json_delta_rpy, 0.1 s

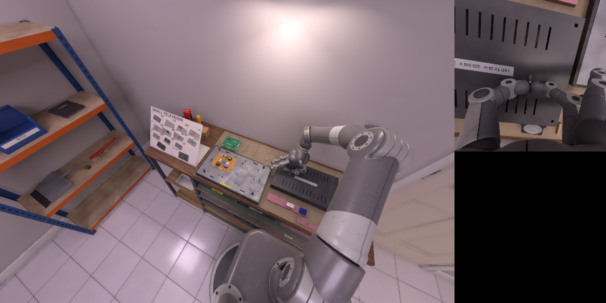R 625 71 909, -27 2 -96, -13 99 5, 1, tips 0 -14 158, 30 117 164, 0 11 161, -30 115 165. Base. Head 28 52. Camera 7 192 1741, 54 29 -79, 47 -88 0

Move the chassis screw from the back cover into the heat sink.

{"arm": {"position": {"x": 0.0, "y": 0.5, "z": 7.7}, "rotation": {"roll": 0.0, "pitch": -1.1, "yaw": -0.5}, "grip": 0.00}}
